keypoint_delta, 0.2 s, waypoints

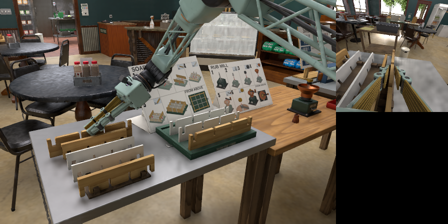R -279 425 863, -71 54 -44, -53 0 85, 22. Base. Camera 510, 0 38 92, 100 -1 0

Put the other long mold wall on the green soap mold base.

R500500500488500519512500481
